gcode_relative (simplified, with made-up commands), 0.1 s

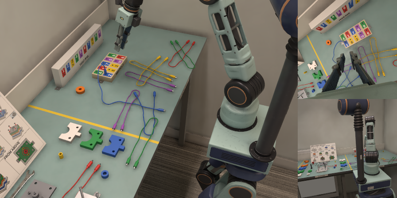R 584 -160 1130, 28 10 -95, -22 -96 -17, 22. Base. Camera 25 926 1928, 27 -68 -68, -93 -36 0

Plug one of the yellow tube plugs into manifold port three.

G91 G1 X-18.3 Y-9.4 Z-5.5 A0.6 B5.7 C0.3 S21.6
